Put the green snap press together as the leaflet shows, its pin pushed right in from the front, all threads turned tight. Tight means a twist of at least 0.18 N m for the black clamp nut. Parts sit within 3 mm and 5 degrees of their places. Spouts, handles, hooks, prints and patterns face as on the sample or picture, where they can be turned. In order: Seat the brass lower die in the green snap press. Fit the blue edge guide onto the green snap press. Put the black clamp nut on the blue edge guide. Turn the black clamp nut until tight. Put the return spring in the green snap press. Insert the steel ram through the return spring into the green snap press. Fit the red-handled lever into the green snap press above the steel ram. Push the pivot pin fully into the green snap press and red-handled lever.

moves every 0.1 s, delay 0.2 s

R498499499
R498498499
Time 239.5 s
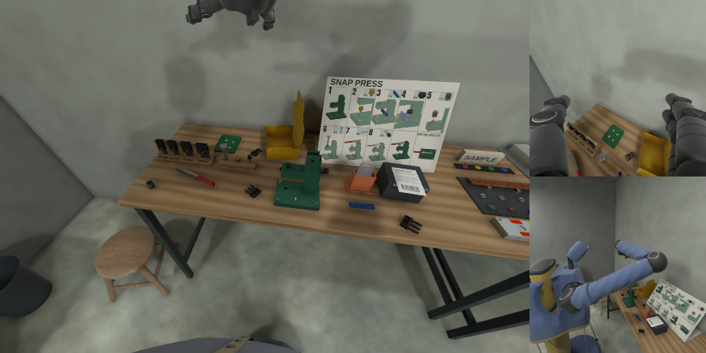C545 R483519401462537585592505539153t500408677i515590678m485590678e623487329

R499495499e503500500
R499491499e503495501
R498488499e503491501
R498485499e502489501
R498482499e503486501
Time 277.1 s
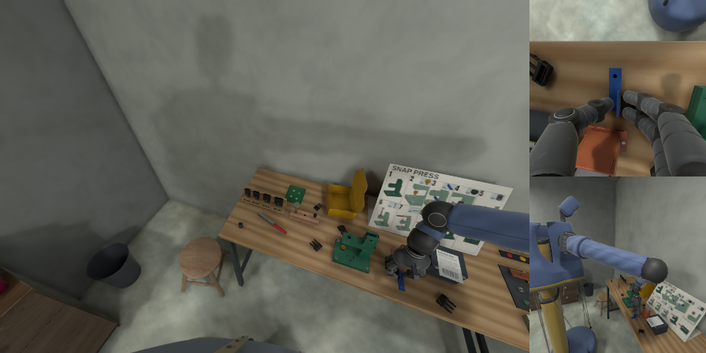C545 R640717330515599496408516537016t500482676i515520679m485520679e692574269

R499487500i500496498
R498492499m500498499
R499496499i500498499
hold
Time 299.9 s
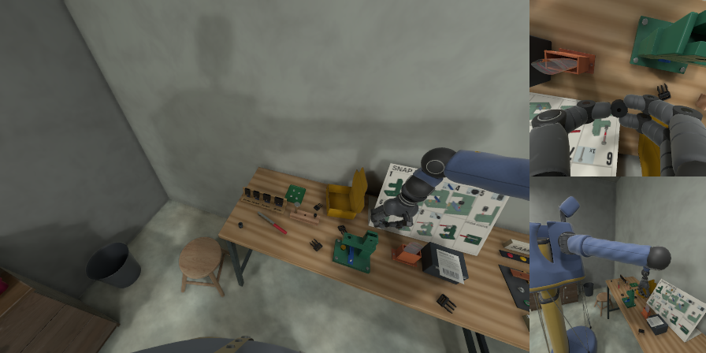C545 R629690368501600507403500522013t500480658i515518660m485513660e688562281

R472470471509500495500e506493485
R469479468510500495500e504496489
R467490466509499496500e503502495
R466502466508499497500e500507502
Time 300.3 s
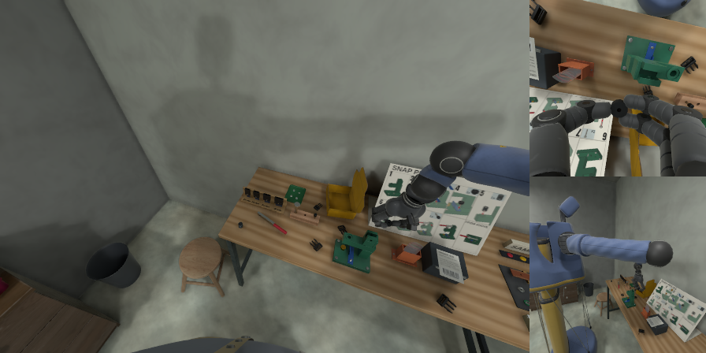C545 R619670357507598518403502523013t500480658i515518660m485513660e691555275

R467512467506500497500
R469521470503500498500i500494497m500497499
R471529473500500500500
R474535476496500501500
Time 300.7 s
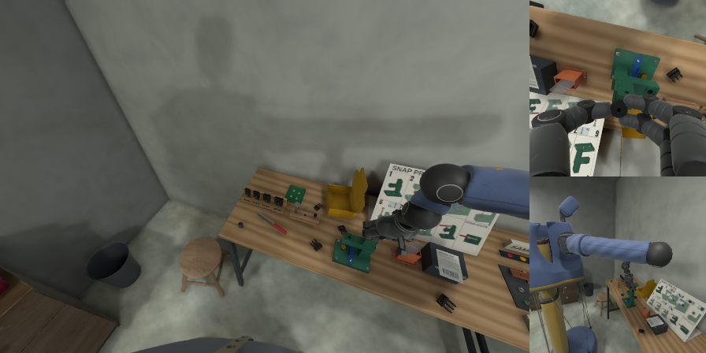C545 R605671343512594531403505523013t500480658i515518660m485513660e690558279

R477539478494499502500e491524514
R481541484492499503500e494524508
R485541490491500504500e496523503
R489538497491500505500e497520499
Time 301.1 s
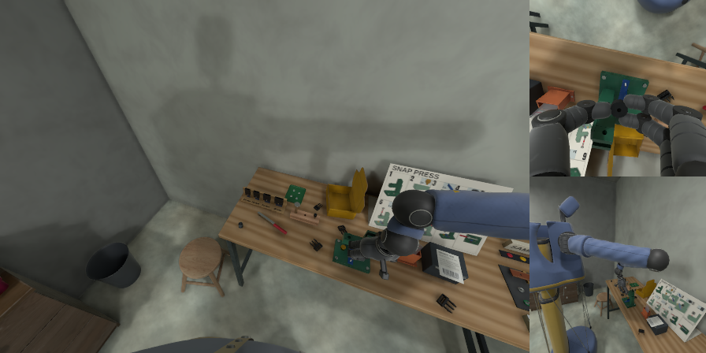C545 R594687331511596527403505522013t500480658i515518660m485513660e684568289

R494534504491500504500e499516499
R499527510493500503500e499511500
R503520516496500503500
R505513518498500502500
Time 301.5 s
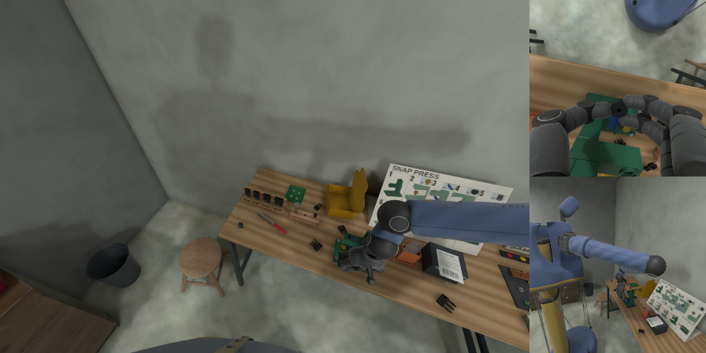C545 R590703329506599515402503521013t500480658i515518660m485513660e681577293

R507506519
R506502516
R504501512
R502500508
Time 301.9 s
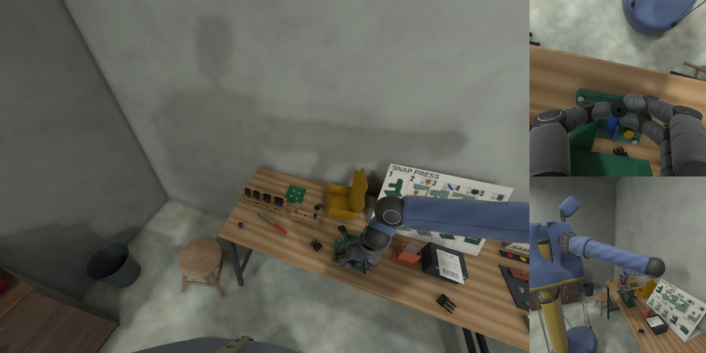C545 R591711336503600509402501521013t500480658i515518660m485513660e680580294

R501499505
hold
hold
hold
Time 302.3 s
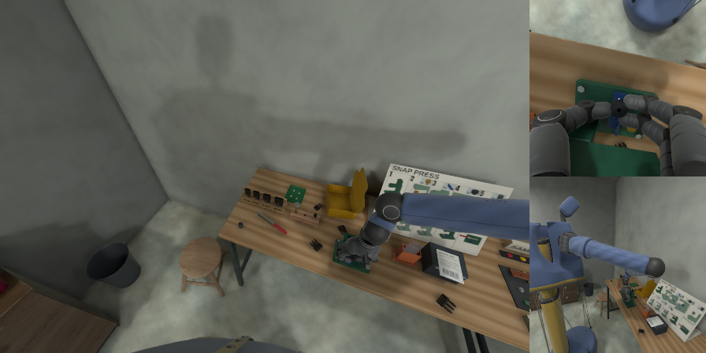C545 R593712342503600509402501521013t500480658i515518660m485513660e680580294

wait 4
R499499499
R499501499
R499503499
R498504499
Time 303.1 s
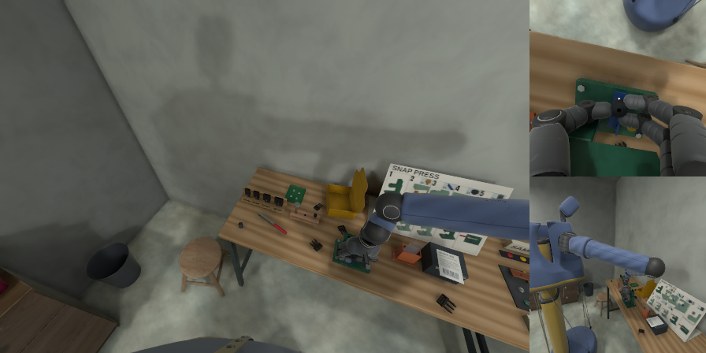C545 R594713342503600509402501521013t500480658i515518660m485513660e680580294

R498504499
R499506499
R499507499
R500507499
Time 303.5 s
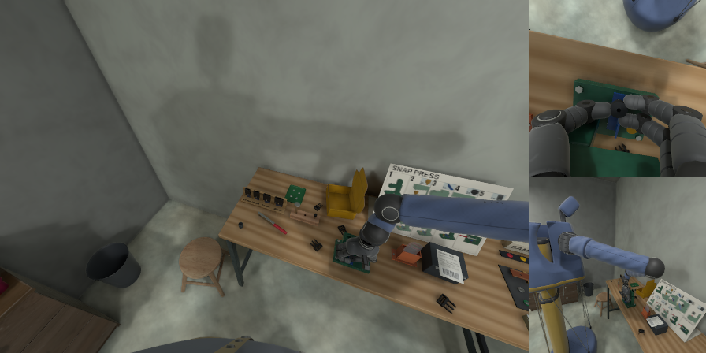C545 R593714342503599510402501521012t500480658i515517659m485512658e679581294

Rm500499503
Ri500496499m500497502
hold
hold
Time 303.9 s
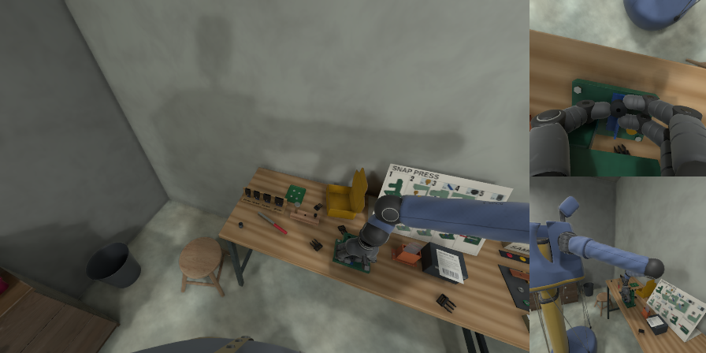C545 R593715343503599510402501521013t500480658i515517659m485512656e680582294

R500504499
R500502499
R499499499
R499496499
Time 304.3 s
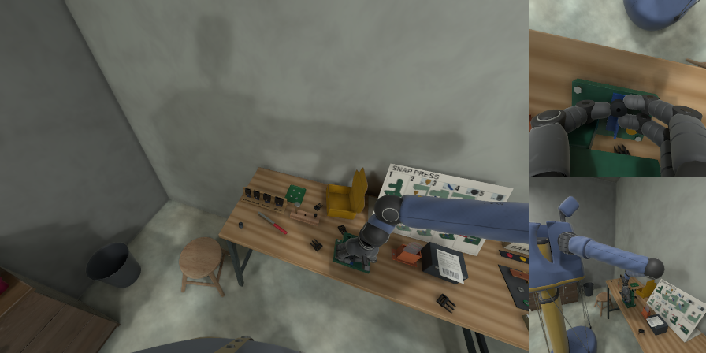C545 R593715343503599510402501521013t500480658i515517659m485511656e680581294

R499494500
R499493500e499494502
R498493499t500506497i500495498m500496498
R498495499
